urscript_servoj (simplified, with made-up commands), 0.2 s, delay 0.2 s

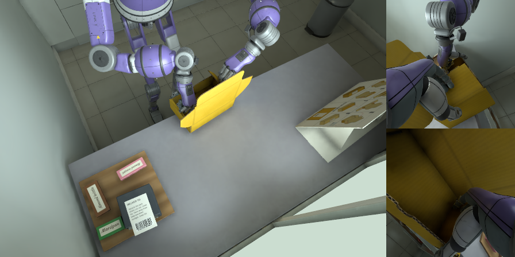R joints 60 23 -64 101 14 -99 42, 462 -104 45, -17 -42 -89, 97 9 -22, 68, tips 15 -8 123, 15 105 123, 6 44 74, -9 40 66. L joints 56 44 -41 94 95 -66 -57, 463 115 117, 2 -22 -98, -12 97 -22, 44, tips 15 -17 125, 21 -76 126, 4 -75 125, -13 -77 122. Torso joints 479. Base. Camera 920 -321 935, -35 22 -91, 48 88 3
right: servoj([1.0419, 0.4099, -1.1109, 1.7549, 0.2360, -1.7301, 0.7387])
right: rq_move(76)
right: set_thumb([0.015, -0.008, 0.123])
right: set_index([0.015, 0.105, 0.123])
right: set_middle([0.006, 0.044, 0.074])
right: set_ring([-0.009, 0.040, 0.066])
left: servoj([0.9756, 0.7614, -0.7235, 1.6473, 1.6503, -1.1559, -0.9940])
left: rq_move(138)
left: set_thumb([0.015, -0.017, 0.125])
left: set_index([0.021, -0.076, 0.126])
left: set_middle([0.004, -0.075, 0.125])
left: set_ring([-0.013, -0.077, 0.122])
set_torso([0.479])
set_base([0.000, 0.000, 0.0000])

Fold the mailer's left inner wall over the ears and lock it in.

right: servoj([1.0341, 0.4107, -1.1058, 1.7269, 0.2658, -1.7145, 0.7261])
right: rq_move(77)
right: set_thumb([0.015, -0.007, 0.123])
right: set_index([0.015, 0.105, 0.124])
right: set_ring([-0.010, 0.041, 0.068])
left: servoj([1.0131, 0.6890, -0.8242, 1.5916, 1.5351, -1.1272, -0.9519])
left: rq_move(135)
left: set_thumb([0.015, -0.016, 0.125])
left: set_index([0.021, -0.077, 0.126])
left: set_middle([0.003, -0.077, 0.126])
set_torso([0.477])
set_base([0.000, 0.000, -0.0002])
